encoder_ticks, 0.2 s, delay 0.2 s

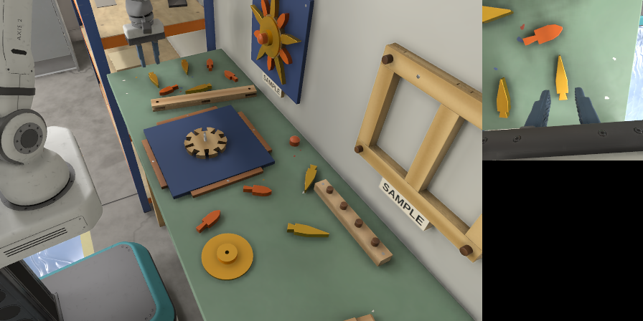R joints -37 25 107 0 48 131, 464 301 73, -1 0 -100, -100 7 1, 35. Torso joints 449. Camera 192 -730 639, 36 61 -70, 86 -51 0
1628,2331,3266,2046,2598,3539,35,449

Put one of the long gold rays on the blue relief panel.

1627,2340,3267,2046,2588,3542,35,449
